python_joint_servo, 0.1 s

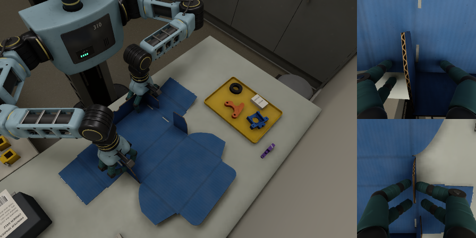R joints 102 39 -89 81 -88 92 -53, 572 -197 63, 18 2 -98, 10 -100 0, 6, tips 18 -17 131, 19 6 119, -19 16 122, -19 -15 121. L joints 101 25 -90 108 -80 91 1, 390 24 15, 2 0 -100, 13 -99 1, 83, tips 18 49 130, 19 -51 130, -19 -47 132, -19 47 132. Torso joints 466. Base. Camera 830 -255 739, -34 38 -86, 68 73 6
right.servo_j([1.786, 0.674, -1.555, 1.416, -1.536, 1.602, -0.924])
right.gripper.move(0.006)
right.move_thumb(0.018, -0.017, 0.131)
right.move_index(0.019, 0.006, 0.119)
right.move_middle(-0.019, 0.016, 0.122)
right.move_ring(-0.019, -0.015, 0.121)
left.servo_j([1.766, 0.430, -1.575, 1.891, -1.393, 1.582, 0.024])
left.gripper.move(0.083)
left.move_thumb(0.018, 0.049, 0.130)
left.move_index(0.019, -0.051, 0.130)
left.move_middle(-0.019, -0.047, 0.132)
left.move_ring(-0.019, 0.047, 0.132)
torso.move(0.466)
base.move(0.000, 0.000, 0.000)

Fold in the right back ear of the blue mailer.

right.servo_j([1.785, 0.669, -1.555, 1.408, -1.535, 1.603, -0.928])
right.gripper.move(0.003)
right.move_thumb(0.018, -0.012, 0.131)
right.move_index(0.019, 0.003, 0.121)
right.move_middle(-0.019, 0.020, 0.125)
right.move_ring(-0.019, -0.019, 0.125)
left.servo_j([1.750, 0.432, -1.586, 1.883, -1.396, 1.571, 0.022])
left.gripper.move(0.068)
left.move_thumb(0.019, 0.048, 0.131)
left.move_index(0.019, -0.048, 0.131)
torso.move(0.465)
